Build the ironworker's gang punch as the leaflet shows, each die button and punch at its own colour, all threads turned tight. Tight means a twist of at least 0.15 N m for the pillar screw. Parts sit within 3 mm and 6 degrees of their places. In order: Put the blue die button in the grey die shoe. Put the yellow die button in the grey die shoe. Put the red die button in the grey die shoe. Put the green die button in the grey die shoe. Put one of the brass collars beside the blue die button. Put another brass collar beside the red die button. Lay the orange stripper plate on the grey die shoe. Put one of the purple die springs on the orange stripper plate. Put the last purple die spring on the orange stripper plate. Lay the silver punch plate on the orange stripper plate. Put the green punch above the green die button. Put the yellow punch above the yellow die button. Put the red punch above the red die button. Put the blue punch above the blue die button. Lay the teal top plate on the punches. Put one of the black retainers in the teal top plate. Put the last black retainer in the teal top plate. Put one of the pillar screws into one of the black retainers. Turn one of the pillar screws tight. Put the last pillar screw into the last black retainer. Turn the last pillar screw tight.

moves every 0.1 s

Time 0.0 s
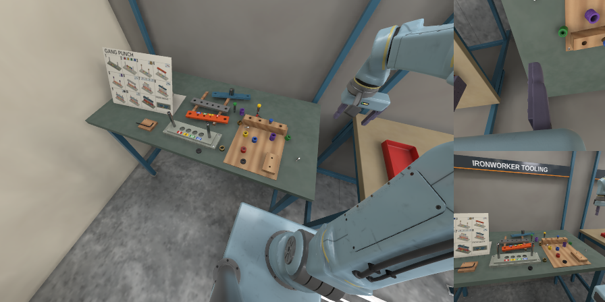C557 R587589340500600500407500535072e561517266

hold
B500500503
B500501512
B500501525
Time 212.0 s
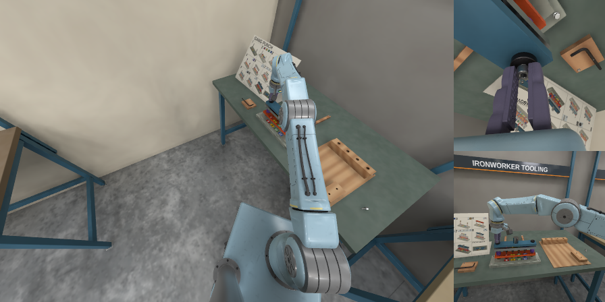C557 R559641427501600510401500511011e554588341

R501500501501548505500
R501500501501549506500
R502500501502549506500
R502500501502552506500
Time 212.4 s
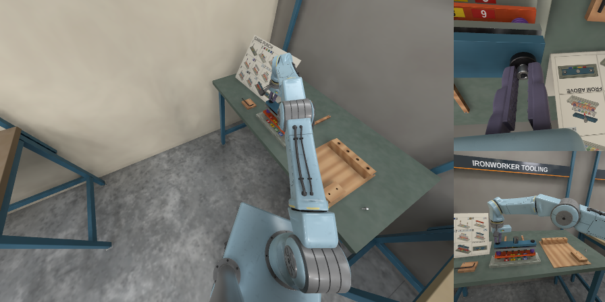C557 R559641428501599511435492576011e552588341

R502500501501551507500
R502500500501550507500
R503500500501550507500
R503500499501551507500
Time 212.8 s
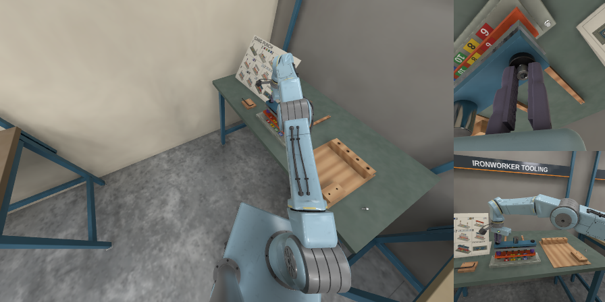C557 R560641428501599511507489599011e552589341

R503500499501551506500
R503500499500551506500
R502500498500552506500
R502500498500550506500
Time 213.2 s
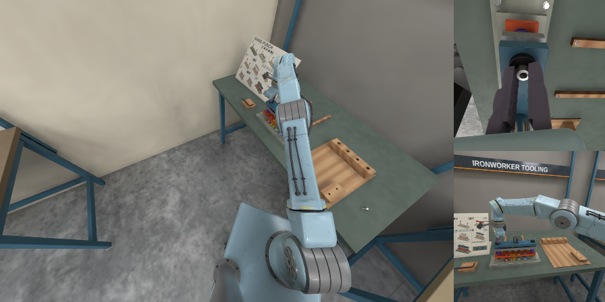C557 R561641428501599511569492572011e551590342

R502500498500545505500
R502500498499536504510
R503499499500520502508
R503499500500502500500
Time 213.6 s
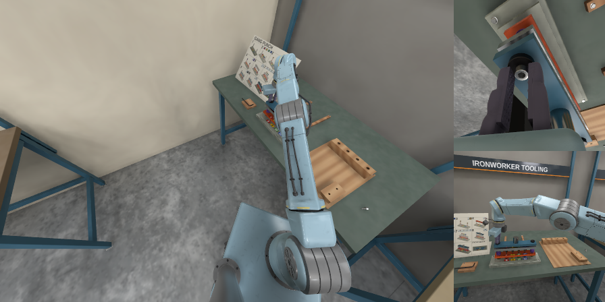C557 R562641427501600510598498518021e551590342

R501499502500483498500
R500500503501467497500
R499500503501457496500
R496499503501451494500
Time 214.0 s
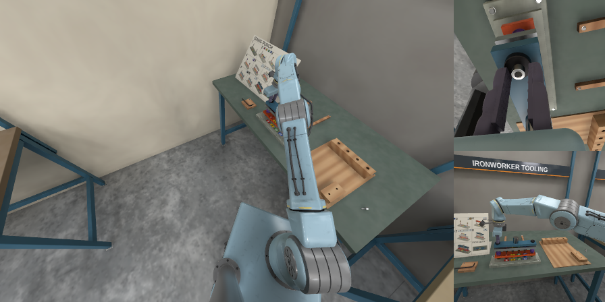C557 R562640428500599511582493557020e552590342

R496500503500449494500
R496500502500448494500
R497500501500449494500
R496500501500450494500
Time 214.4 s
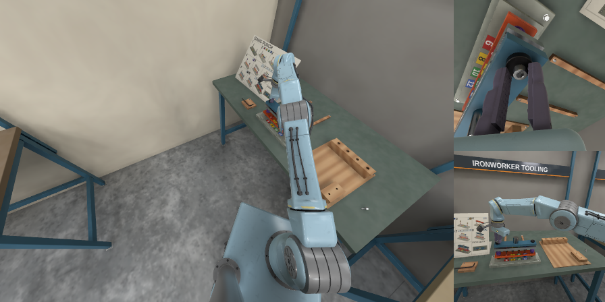C557 R561640429501599512527488596020e553591342

R496500500499449494500
R496500499499449494500
R496500498499449494500
R496500497499449494500
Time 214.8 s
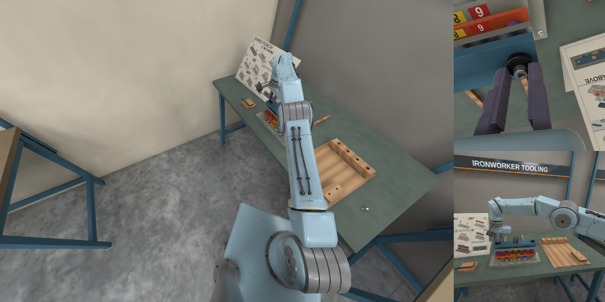C557 R559640429500599511443491582020e553591342

R497501497499449494500
R498500497498449494500
R498500496498448495500
R499501496498449496500
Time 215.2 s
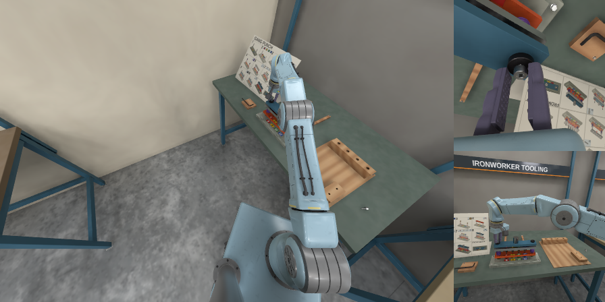C557 R558641427500600509402499518020e553589341

R501500496498450496500
R501501496498452496500
R501501496499451496500
R502499497499451496500
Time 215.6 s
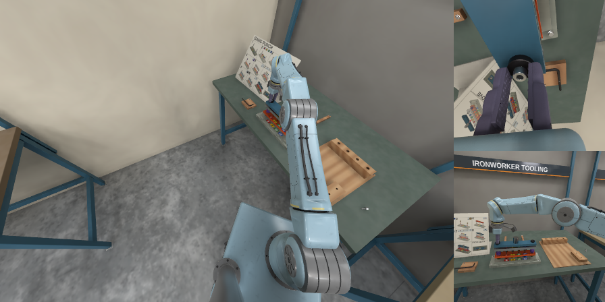C557 R558641426500600507417504445020e555587341

R503499498499452497500
R504501498499452497500
R504500498499452497500
R503499499500451497500
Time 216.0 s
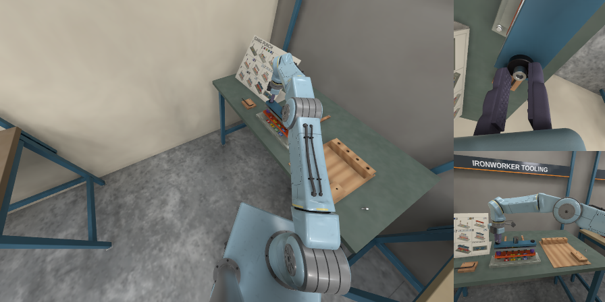C557 R560640425501600506475506403020e557586341

R504501500500451498500
R504500500500451497500
R504501501500451497500
R503500502500453497500e510505501
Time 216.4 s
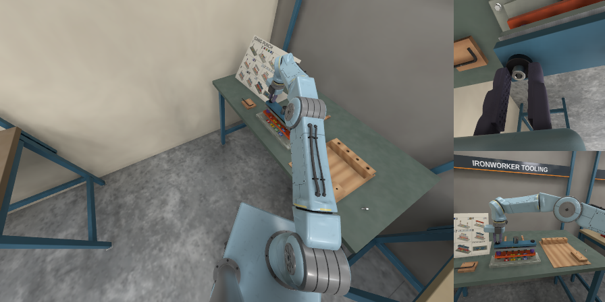C557 R561641425501600506548505412020e559586340

R503500503501457497500
R503499503501468498500
R500499501500485499500
hold
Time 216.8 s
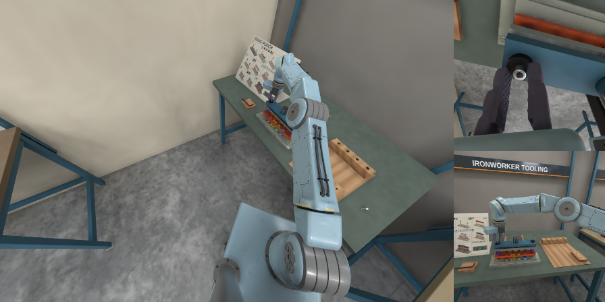C557 R562641426501600507582503444020e562588341

hold
hold
R499500501500500500480
R498500501500503500500
R497501500500516501500
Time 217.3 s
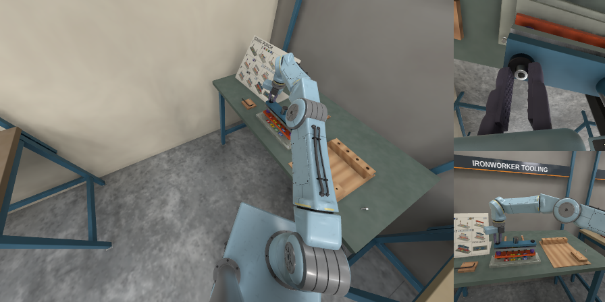C557 R562641426501600507582504442013e561589341

R498501499499531502500
R498501499499542503500
R498501499500547503500e493499500
R498501499500548503500
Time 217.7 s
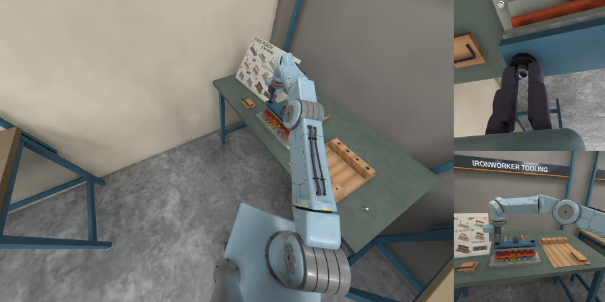C557 R560641426501600506536505407012e559589341

R498500499500549503500
R498500500500549503500
R498500500501548503500
R498500501501550503500
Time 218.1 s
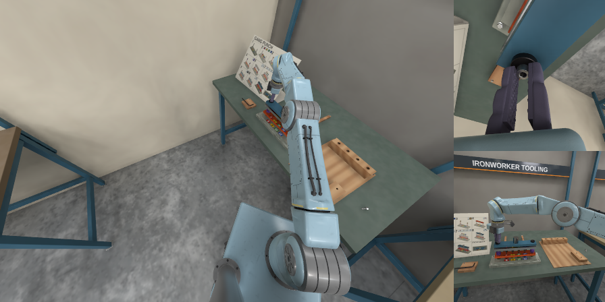C557 R560640426500600506473505404012e557588341

R498500501501549503500
R499500501501548503500
R499500502501549503500
R499500502502550503500
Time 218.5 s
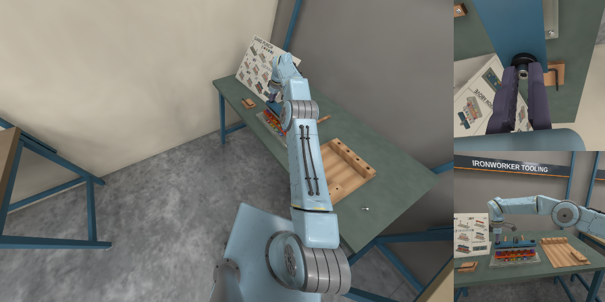C557 R559640427500600507410504457011e555589341

R500500502502548504500
R500500502502548505500
R500500502501549505500
R501500502501549505500
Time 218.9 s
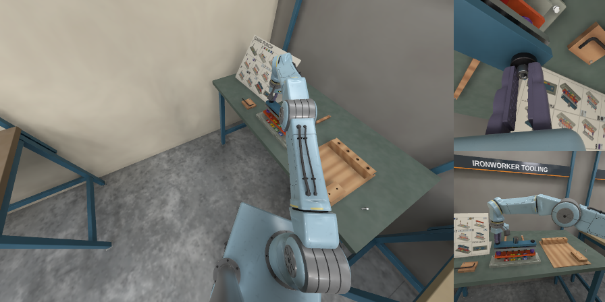C557 R559640428501600510404498529011e554588341

R501500502502549505500
R502500502502549506500
R502500501501550507500
R502500501501551507500
